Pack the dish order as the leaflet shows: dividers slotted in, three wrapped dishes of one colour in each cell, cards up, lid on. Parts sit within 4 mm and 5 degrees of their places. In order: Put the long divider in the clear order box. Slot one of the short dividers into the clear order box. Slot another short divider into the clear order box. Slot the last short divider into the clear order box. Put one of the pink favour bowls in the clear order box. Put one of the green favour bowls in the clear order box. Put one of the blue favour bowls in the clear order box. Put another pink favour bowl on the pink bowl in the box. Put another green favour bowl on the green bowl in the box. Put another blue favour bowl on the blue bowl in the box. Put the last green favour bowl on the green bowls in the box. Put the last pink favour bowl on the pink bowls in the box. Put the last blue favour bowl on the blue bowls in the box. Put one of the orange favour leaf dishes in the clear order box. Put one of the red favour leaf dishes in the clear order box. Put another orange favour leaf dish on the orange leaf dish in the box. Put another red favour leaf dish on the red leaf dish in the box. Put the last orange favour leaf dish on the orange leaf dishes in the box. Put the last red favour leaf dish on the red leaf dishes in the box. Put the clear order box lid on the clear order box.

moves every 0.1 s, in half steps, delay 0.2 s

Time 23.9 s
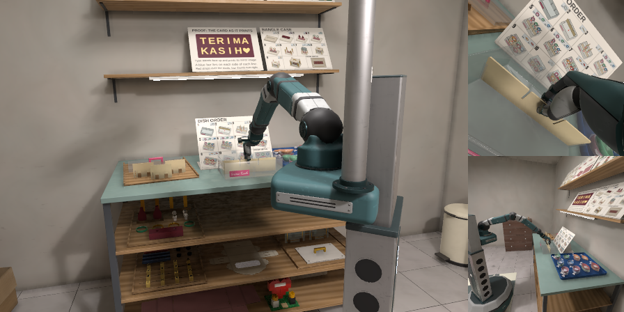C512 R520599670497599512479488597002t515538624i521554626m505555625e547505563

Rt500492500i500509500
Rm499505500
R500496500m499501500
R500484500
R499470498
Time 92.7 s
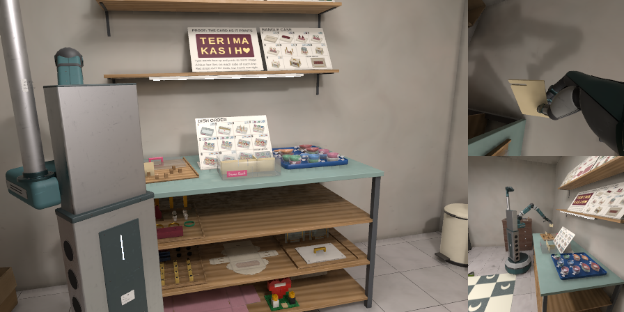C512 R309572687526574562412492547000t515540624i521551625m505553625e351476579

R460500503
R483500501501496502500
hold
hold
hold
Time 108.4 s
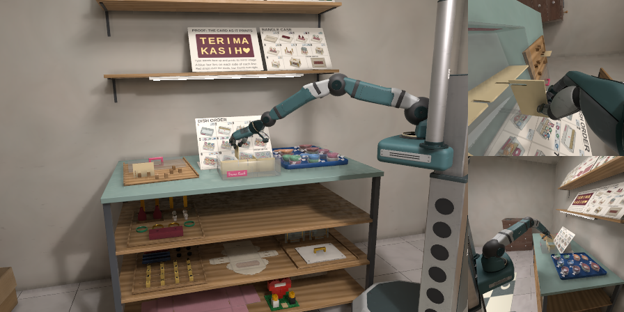C512 R505583680475574562404486477000t515540624i521551625m505553625e620506621

R501516492
R501516492
R501516492503500500500
R501514492
R501512489503498500500
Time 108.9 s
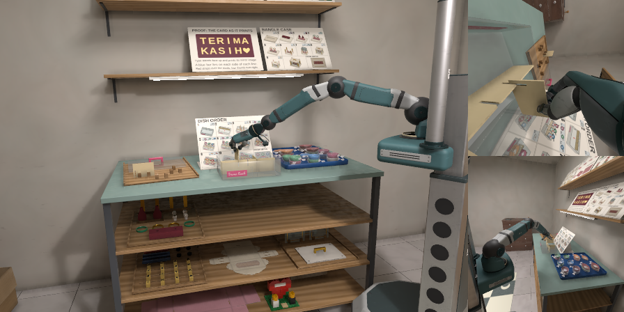C512 R505587680475574562404486477000t515540624i521551625m505553625e619508622

R501508489504498499500
hold
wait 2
R502502493
R501504494
R501508494499502498500
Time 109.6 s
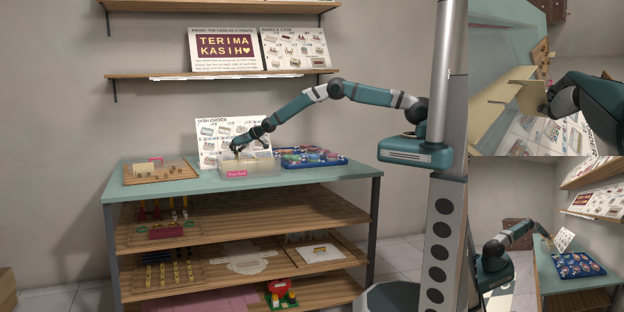C512 R505589680474573564404487475000t515540624i521551625m505553625e619510621

R501510494
R502512493
R501512492
R501510492
R501510492
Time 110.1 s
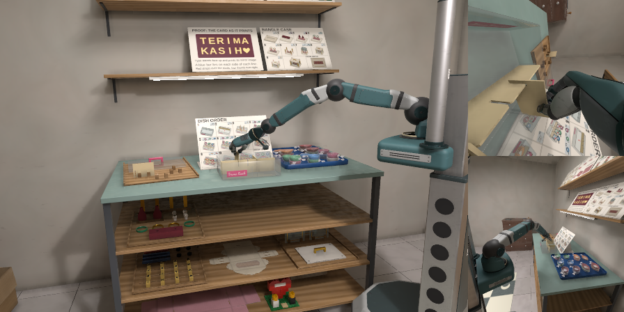C512 R505591680475573563404488476000t515540624i521551625m505553625e618511622

R502512493
R502512493
R502512493
R501512492
R501512492
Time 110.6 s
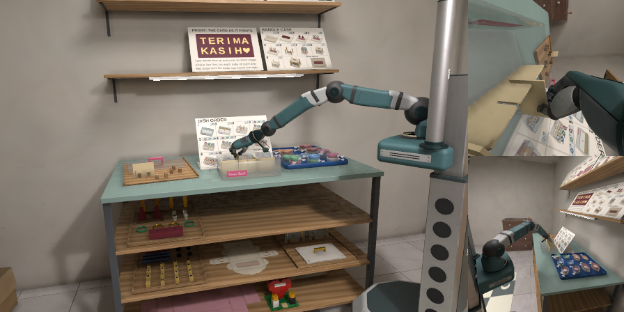C512 R505594680475573563404487476000t515540624i521551625m505553625e618513622

R501510492
R502510493
R502512493
R502512493
R502510493
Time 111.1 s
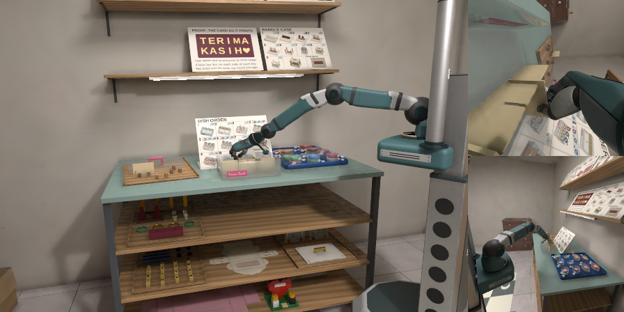C512 R505597680475573563404487476000t515540624i521551625m505553625e617516622

R501508492
hold
hold
hold
Rt502517493i499488495m500495497
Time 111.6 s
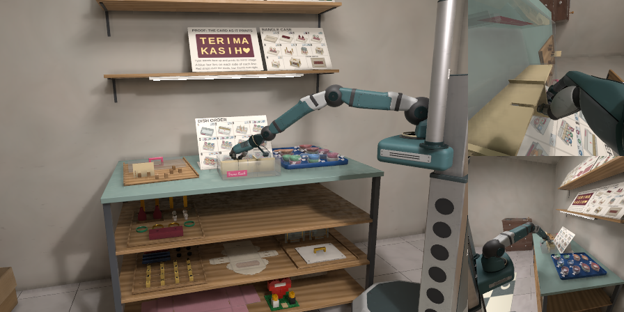C512 R505600680475573563404488476000t515540624i521551625m505553625e617518622

R502500493t500503499i500498499m500499499
Rt500498500i500502500m500502500
Rt500496500i500504500m500504500
Rt500493500i500512501m500508500
Rt500487500i499516499m500513500
Rt500491500i499511499m500509500
R501498492i499504499
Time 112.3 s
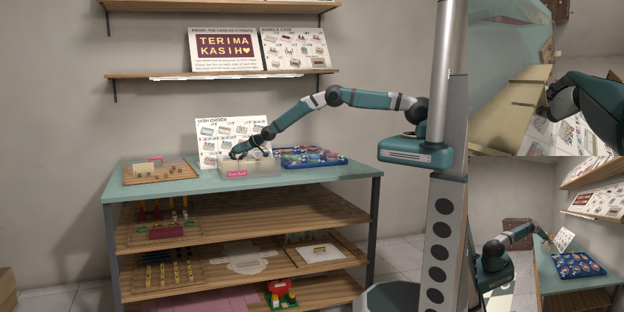C512 R505600680475573563404488476011t515534624i522560626m504560625e617517623

R501494492t500499500
R501486492
R501474492
R502458493
R502452493
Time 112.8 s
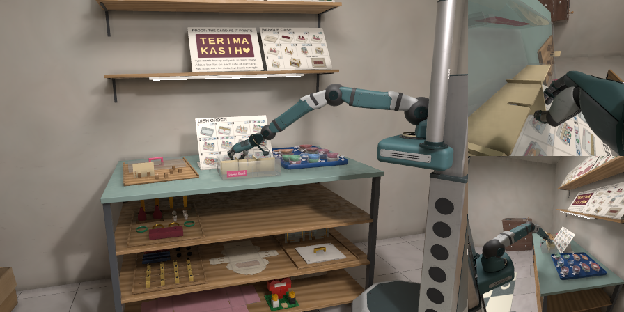C512 R505598680475573563404488476026t515526624i521567625m504567625e617516622

R501456492
R501472492
R501488492
R501496494
hold
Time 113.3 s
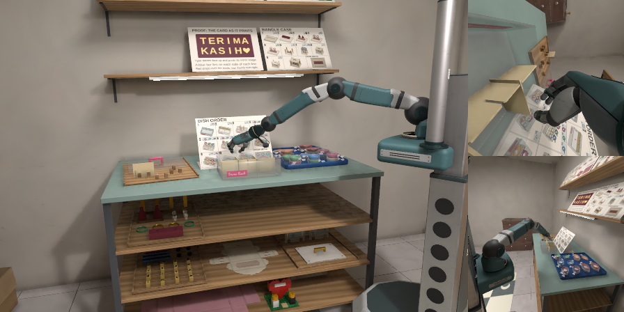C512 R505588680475573563404488476026t515526624i521567625m504567625e619509622

hold
R504498492498502501500
R509494495494506502500
R517488499488512507500
R524484502482516509500
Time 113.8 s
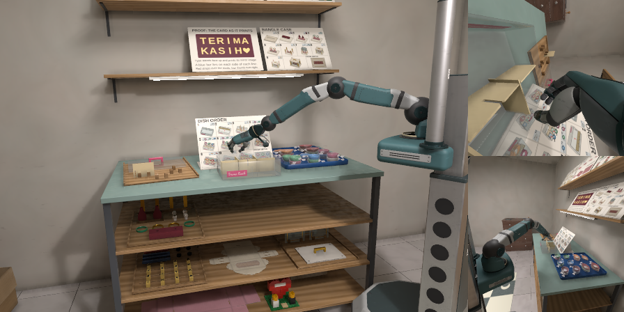C512 R506587680475574562404487477026t515526624i521567625m504567625e619509622

R531480504476520511500
R533478507474524512500
R536478510474524515500
R536480510475524514500
R537480512475524514500
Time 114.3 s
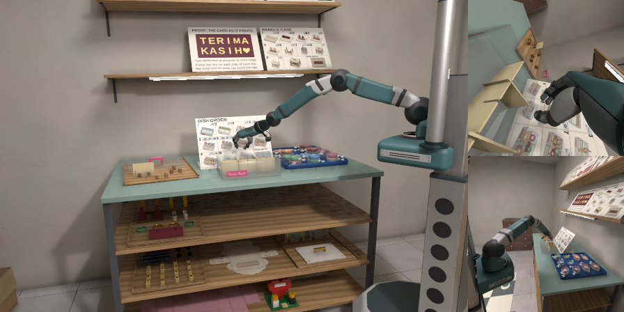C512 R513583683477583551403475498026t515526624i521567625m504567625e623501623

R537480515475524514500
R538480516474524515500
R539482518474526515500
R540484520475524514500
R540484522477524515500
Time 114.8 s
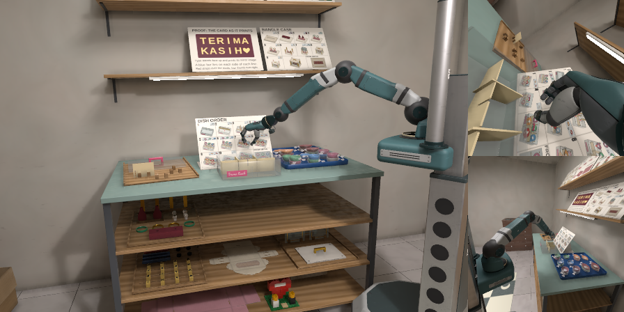C512 R522578687474590535410464526026t515526624i521567625m504567625e629492625

R541484524477526515500
R544486524477526515500
R545486529477526515500
R546488530477526515500
R547490532479526516500
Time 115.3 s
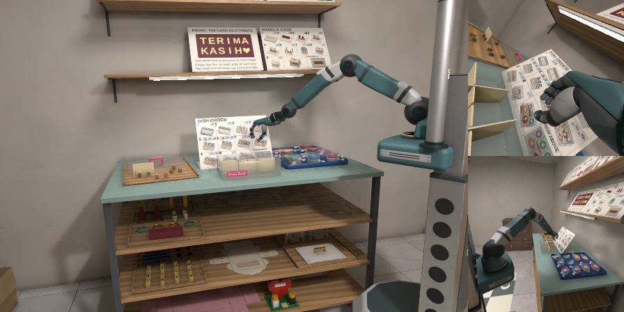C512 R533573694467592521425462554026t515526624i521567625m504567625e635486627

R548492533479526516500
R549490538481526517500
R550492539481526517500
R552494541481528517500
R554494547481528517500
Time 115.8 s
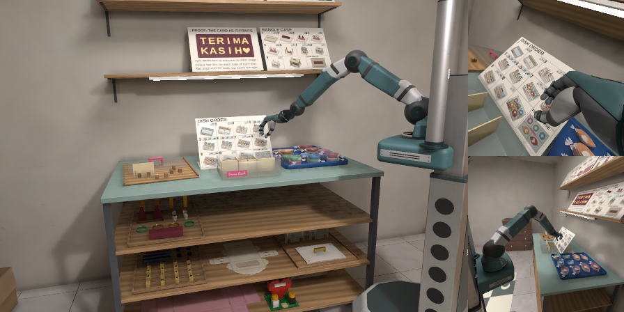C512 R545570704457590511447465577026t515526624i521567625m504567625e641481630

R555496549481528517500
R557500552482528519500
R561500556483528518500
R564502560483528518500
R564504564485528519500
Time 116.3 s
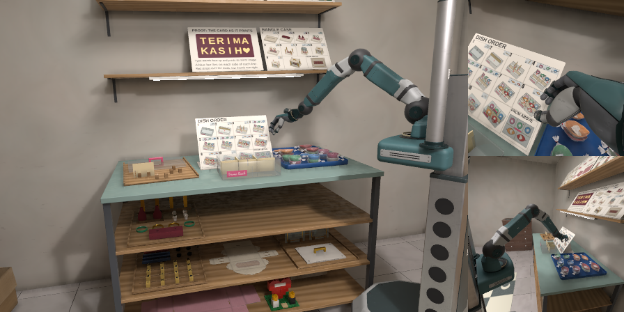C512 R557569716446584508472473592026t515526624i521567625m504567625e647480634

R567506567486528518500
R568506572486528518500
R568506572488528517500
R562508564491524515500
R549506551494518512500
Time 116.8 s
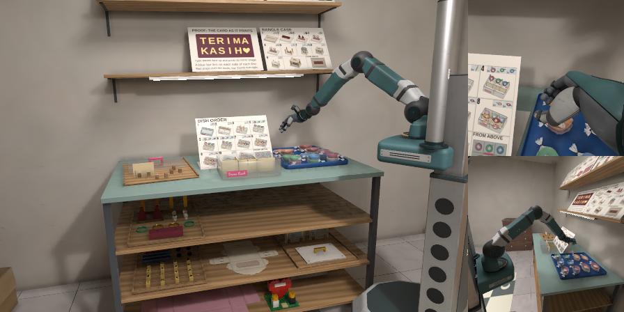C512 R573570734435575512501485599026t515526624i521567625m504567625e653482641

R533504533496512508500
R519502515
hold
hold
R504500499
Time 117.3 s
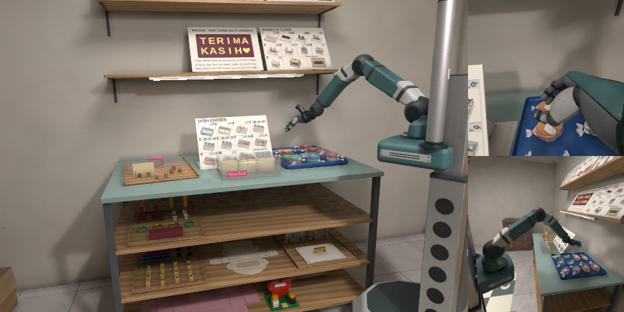C512 R582571745430569517516492598026t515526624i521567625m504567625e656485646

B498500502
B491500511
B480500525
R504496495 B468499541
R504496495 B457498554
R504500495 B449497563
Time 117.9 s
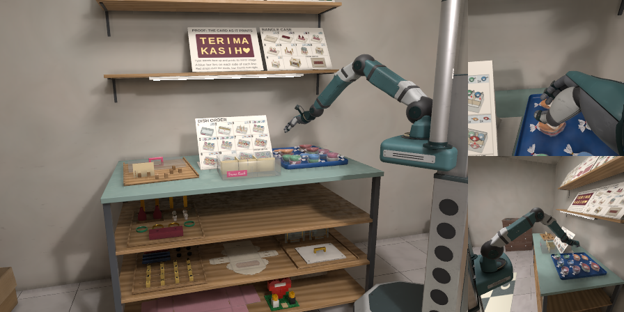C512 R579571739430570515513492599026t515526624i521567625m504567625e656485642

B444497569
R506498498 B442496572
B440496574
R481512489 B444496569
R496500488 B450497562
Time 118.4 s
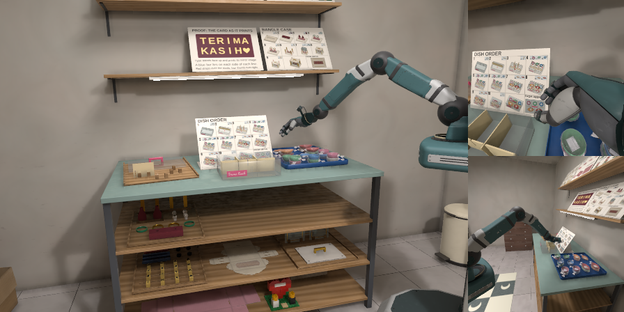C512 R567570687427569498489492599026t515526624i521567625m504567625e661486611

B457498552
B467499539
R493504490 B479499527
B491500513
R495510506 B502500507
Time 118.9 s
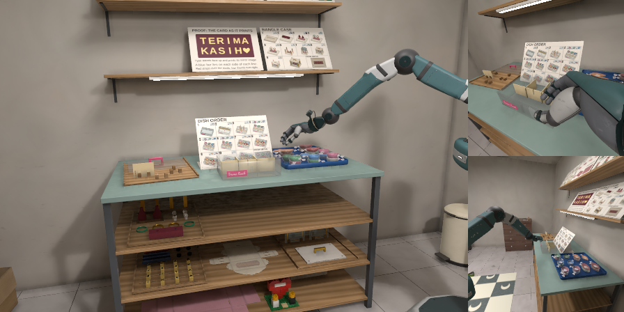C512 R563570637430569482468492594026t515526624i521567625m504567625e673486584

B512500513
R497502500 B523500527
R499496488 B533501540
R498496481 B542502551
B549502559
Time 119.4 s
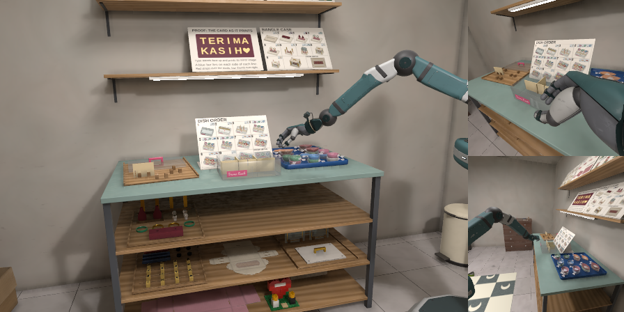C512 R557572629431569479464492593026t515526624i521567625m504567625e667487580

R501494472 B555503566
B560504573
R497498470 B564504577
B566505577
B566505579
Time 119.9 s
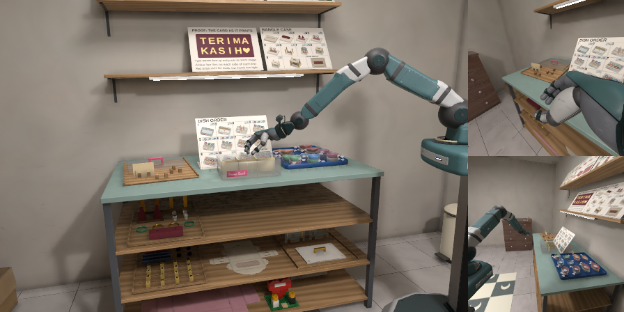C512 R515571588438569462442492581026t515526624i521567625m504567625e637485566

B565505576
B562504571
B556504566
B550503560
B545503552
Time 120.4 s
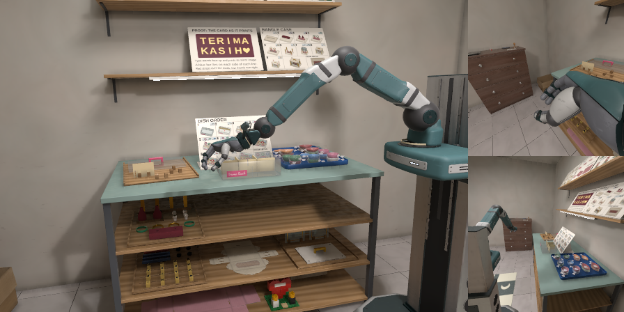C512 R481571532450569447423492563026t515526624i521567625m504567625e600485540

R502504476 B536502544
B526502532
R495506509 B517501517
B508501506
R504498502 B505501495
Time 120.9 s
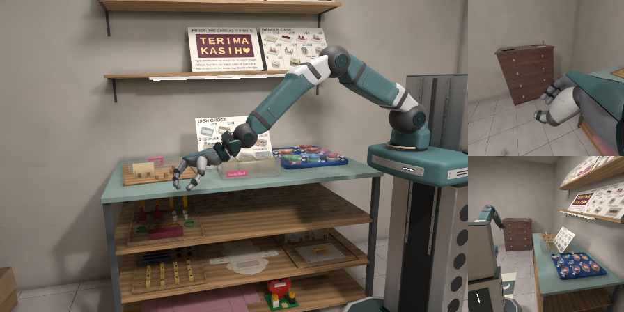C512 R465572479462570439411492546025t515526624i521567625m504567625e580488519

B511501486
B520500475
R494508495 B529500462
R496506495 B538499451
R498504497 B545498442
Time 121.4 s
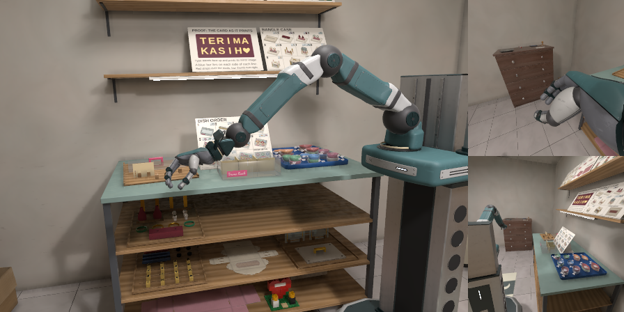C512 R458570484460569440413492548025t515526624i521567625m504567625e574488518

B551497434
R498504501 B557497428
B562496422
R509496485 B564495418
B566494415
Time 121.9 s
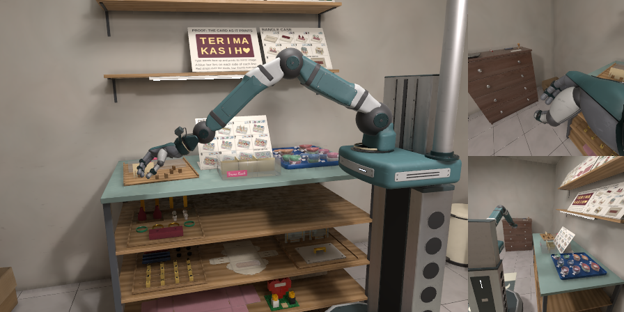C512 R429571516450569448423492563025t515526624i521567625m504567625e547487530

B567494417
B567494419
B565494422
B562495426
B558495433
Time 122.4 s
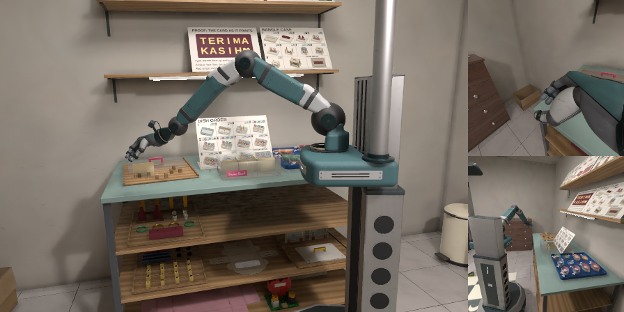C512 R397571585436569467447492585025t515526624i521567625m504567625e517485555

B554496438
R493500478 B547496446
B539497456
B532497465
R491498479 B523498476
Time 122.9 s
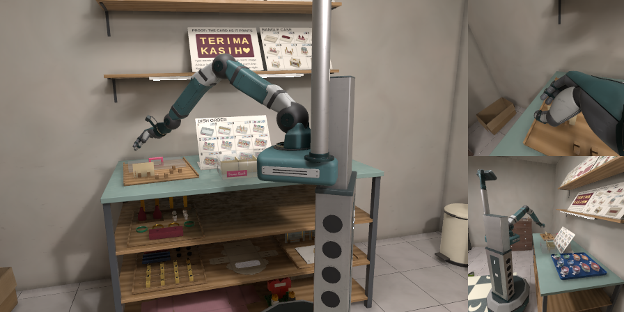C512 R387571643430569484470492595025t515526624i521567625m504567625e496485583

R504496502 B515498486
R515498513
hold
R499498488
hold
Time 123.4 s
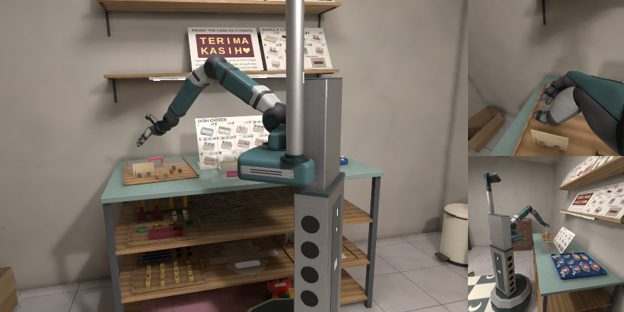C512 R385571661429569490479492598025t515526624i521567625m504567625e490485594

hold
hold
hold
hold
hold
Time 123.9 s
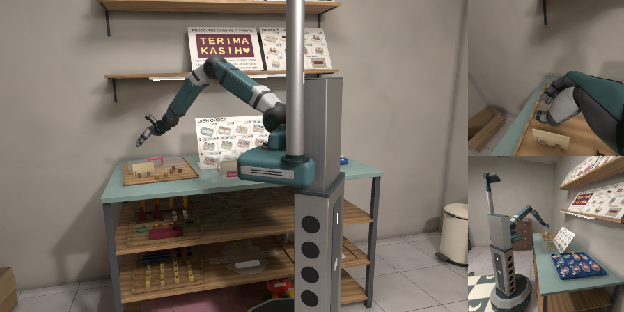C512 R385571659429569491479492597025t515526624i521567625m504567625e490485594

hold
R506502501 B500500500
R507516512500500497500
R511532527502502496500
R515550539501502494500
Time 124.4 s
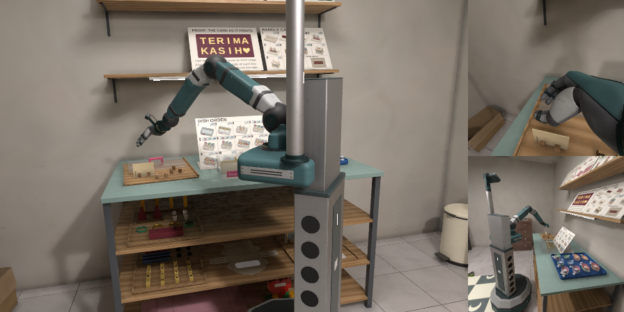C512 R385571660429569491479492598025t515526624i521567625m504567625e490485594

R518560547502502493500
R516552541502502493500
R513538530
R511518517
R508506507502500499500
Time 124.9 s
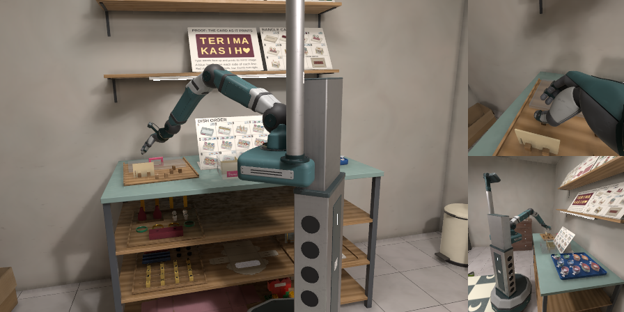C512 R387582668432573493480491598025t515526624i521567625m504567625e488494600

hold
R506500501500500500500
R503500498
R501506484498498501500
R496516468500496503500
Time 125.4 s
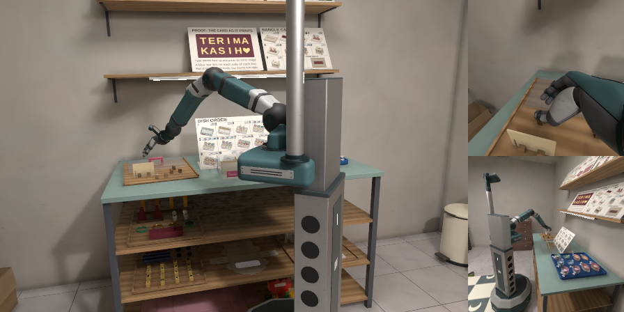C512 R388586671433574494481491598025t515526624i521567625m504567625e487496602

R492522453498496504500
R490528447498496504500
R493532458498496504500
R495536474
R499536488
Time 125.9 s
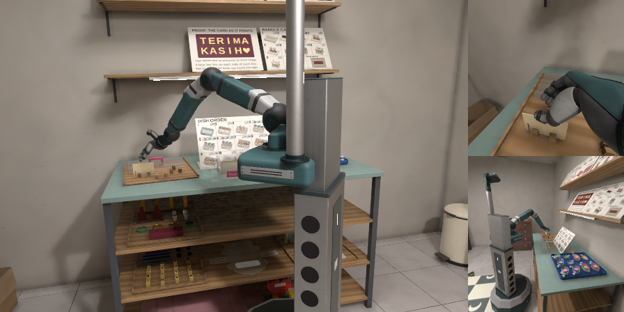C512 R386591661432572490478492597025t515526624i521567625m504567625e485496599

R502532493500498500500
R503518498
hold
hold
hold
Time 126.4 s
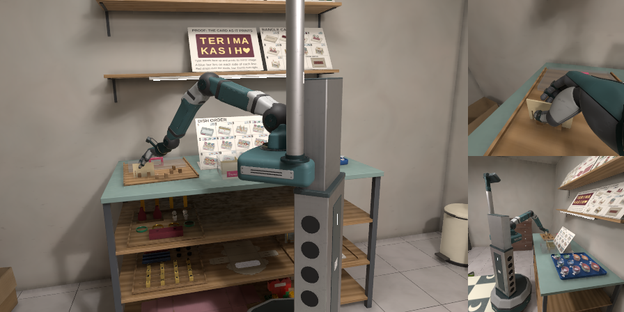C512 R385598659432572489477492597025t515526624i521567625m504567625e482501599

Rt500504500i500496500m500496500
hold
Rt500504500i500496500m500495500
Rt500503500i500496500m500495500
Rt500503500i500496500m500495500
Rt500503500i500496500m500495500
Rt500503500i500496500m500495500
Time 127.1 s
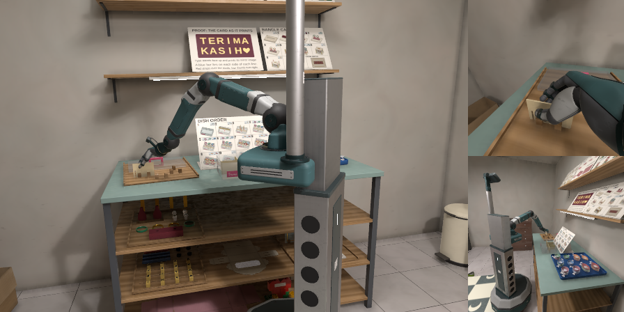C512 R385598659432572490477492597017t515531624i521563625m504562625e482501599

Rt500503500i500496500m500495500
Rt500503500i500496500m500495500
Rt500504500i500496500m500496500
Ri500495500
Rt499500500m500499499
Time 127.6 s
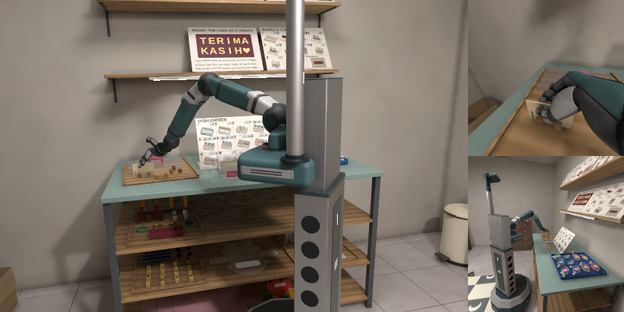C512 R385598659432572490477492597004t516535624i521556625m504553625e482501599

Rt501510497i500495498m500496498
Rt502520492i499489494m500492496
Rt503528487i499484491m500489494
hold
Ri500484492
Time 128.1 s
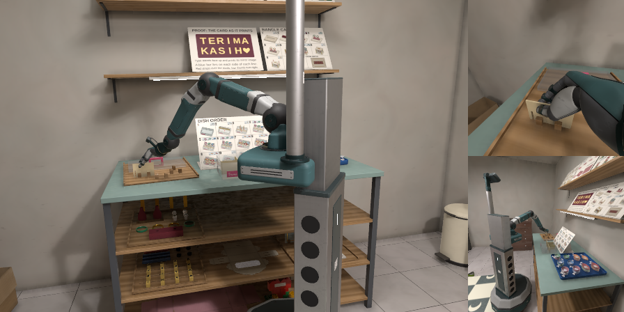C512 R385598659432572490477492597000t516538624i521551625m504552625e482501599

Rt504526488
hold
hold
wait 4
R504490499
R504470499
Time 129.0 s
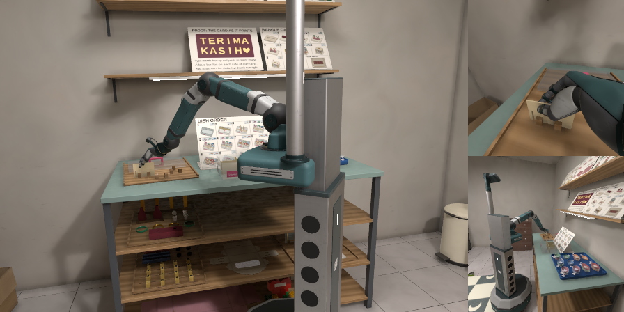C512 R385598659432572490477492597000t515539623i520551624m502552625e482501599

R504446499
R504426499
R506414501
R510410503500500500500
R530424507500504500500
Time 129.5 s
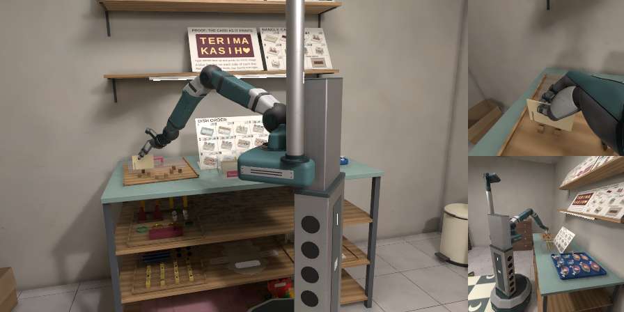C512 R385585659431572490477492597000t515539623i520551624m502551625e485494597

R564442514500508500500
R590464519500510500500
R604482524500512500500
R610492524500514500500
R611494526500514500500
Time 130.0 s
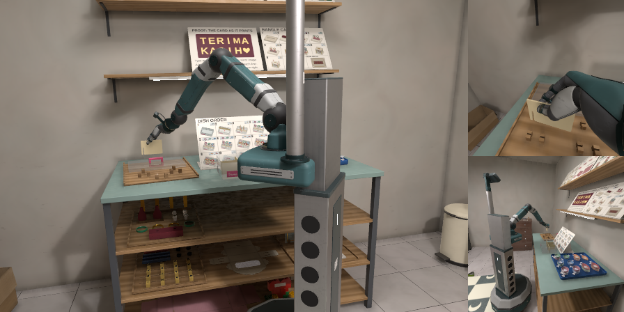C512 R396570661431572493482492598000t515539623i520551624m502551625e496479594

R614494526499516498500
R614496526499516498500
R615496528500516500500
R616496529500518500500
R616494529500518500500
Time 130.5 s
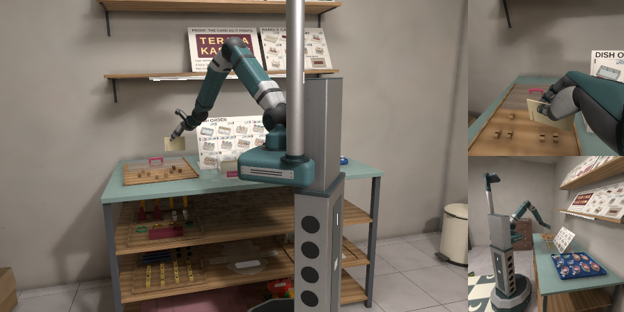C512 R427567669431572504497492600000t515539623i520551624m502551625e508469593

R618496528499518498500
R618496528499518498500
R618496528500520500500
R619496530500520500500
R619496530500520500500
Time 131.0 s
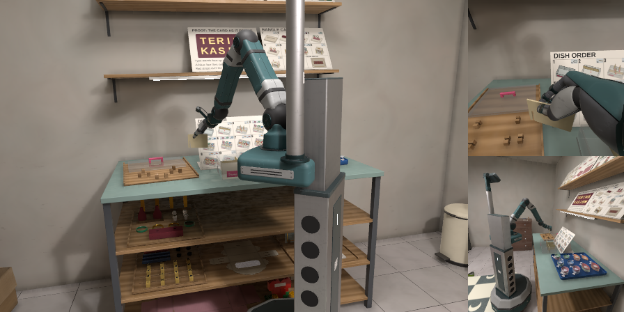C512 R456566676433572515514492599000t515539623i520551624m502551625e520463592

R622496530500520500500
R623498529500522500500
R623496529500522500500
R625496528500522500500
R626498526499522498500
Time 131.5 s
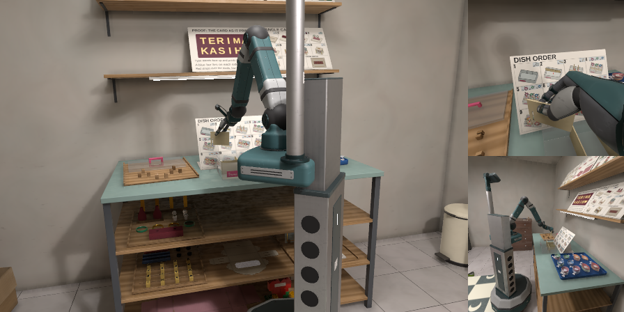C512 R484564683437572529533492594000t515539623i520551624m502551625e531459591

R625498528500522500500
R626498526500522500500
R628498525500522500500
R628498525500522500500
R628500525500522500500
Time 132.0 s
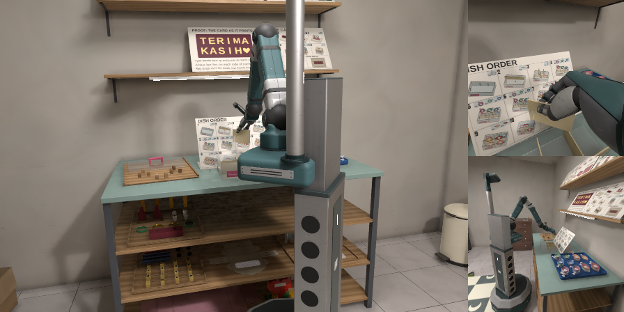C512 R510563689443572540550492586000t515539623i520551624m502551625e539458591

R630500524500522500500
R630500524502520499500
R628500522502520499500
R630500521500520500500
R630500521500520500500
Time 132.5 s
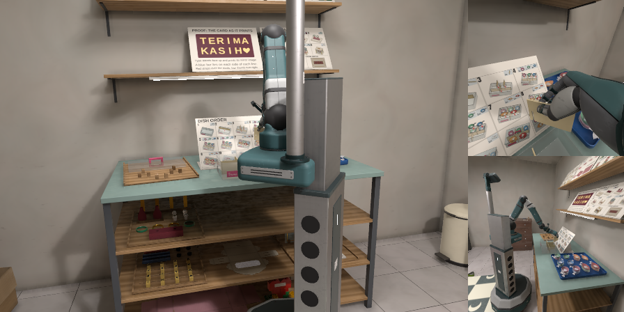C512 R541563697454572551568492573000t515539623i520551624m502551625e547459593

R631500520500520500500
R630500518500518500500
R630500518500518500500
R629500517500518500500
R629500517500516500500
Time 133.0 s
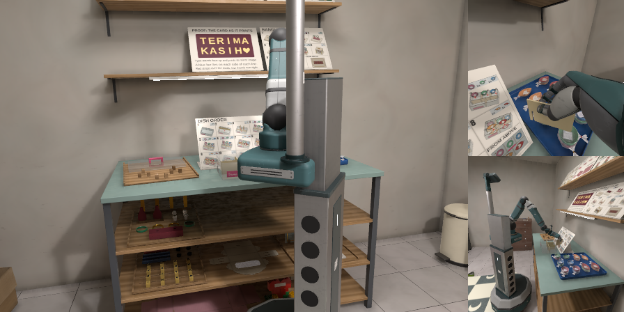C512 R567562704463573558579492560000t515539623i520551624m502551625e556462597

R626500516502516499500
R619502514502514499500
R605502508500512500500
R580502502501508502500
R556500497
